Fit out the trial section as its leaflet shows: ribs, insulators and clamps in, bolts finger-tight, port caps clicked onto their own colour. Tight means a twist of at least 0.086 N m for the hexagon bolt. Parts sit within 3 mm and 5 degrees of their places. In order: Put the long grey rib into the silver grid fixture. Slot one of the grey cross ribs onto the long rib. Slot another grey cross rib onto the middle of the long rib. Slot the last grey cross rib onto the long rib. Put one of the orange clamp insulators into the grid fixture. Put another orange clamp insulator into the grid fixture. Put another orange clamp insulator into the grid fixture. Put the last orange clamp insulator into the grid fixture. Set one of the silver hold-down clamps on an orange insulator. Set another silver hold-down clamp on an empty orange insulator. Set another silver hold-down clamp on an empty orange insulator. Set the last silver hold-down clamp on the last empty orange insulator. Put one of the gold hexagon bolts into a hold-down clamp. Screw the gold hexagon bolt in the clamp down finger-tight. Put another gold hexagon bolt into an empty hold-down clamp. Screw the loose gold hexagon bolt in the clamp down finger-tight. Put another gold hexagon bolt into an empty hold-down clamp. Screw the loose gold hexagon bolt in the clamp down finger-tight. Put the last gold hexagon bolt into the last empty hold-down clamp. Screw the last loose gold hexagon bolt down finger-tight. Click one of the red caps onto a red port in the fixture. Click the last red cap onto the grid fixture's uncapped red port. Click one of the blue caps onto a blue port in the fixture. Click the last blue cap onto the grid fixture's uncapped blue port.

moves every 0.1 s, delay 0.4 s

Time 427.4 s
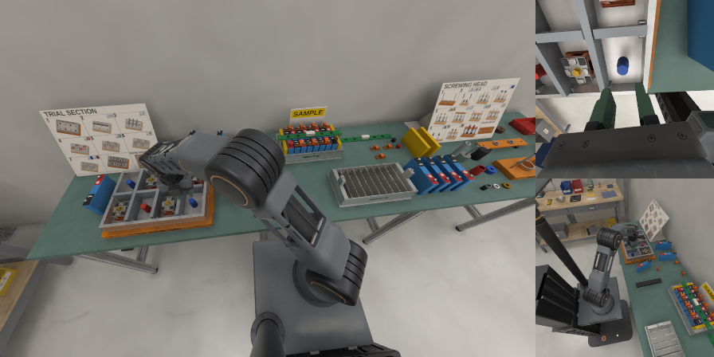C556 R423645328499600501597501526032e490560291 E495556

R551492479499503499536
R552496479499503499500
R551499480500503499500
R546501481500502499500
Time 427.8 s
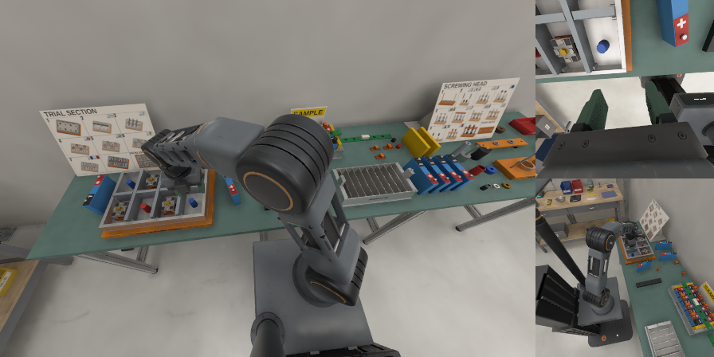C556 R438631322499600500597501523062e504548284 E495556

R536501485
R525501490499501499500
R513501495
hold
